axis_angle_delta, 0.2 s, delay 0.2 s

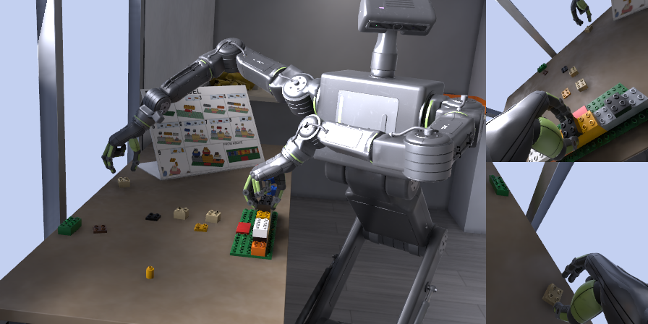R 313 -654 797, -1 1 -100, 83 -55 -1, 44, tips 15 17 124, 24 77 125, 7 76 125, -10 41 66, -21 39 60. L 325 -142 820, 1 0 -100, -50 87 -1, 26, tips 15 -25 124, 24 -66 125, 6 -66 124, -10 -43 56, -22 -42 51. Base. Camera 1439 547 1293, -79 -54 -27, -58 81 6

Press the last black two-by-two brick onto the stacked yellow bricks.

right position: 0.1 0.2 -1.3; rotation: 0.31 0.01 -0.95 0.3; gripper: 4.3; thumb: 0.0 0.2 0.0; index: 0.0 -0.1 0.0; middle: 0.0 -0.1 0.0; ring: 0.0 0.0 -0.1; little: 0.0 0.0 0.0
left position: -0.1 0.1 -0.5; rotation: 0.82 0.56 0.14 0.6; gripper: 1.1; thumb: 0.2 -2.1 -0.6; index: -0.1 1.2 -0.3; middle: 0.0 1.0 -0.3; ring: 0.0 0.0 0.0; little: 0.0 0.0 0.0
base: 0.0 0.0 0.0
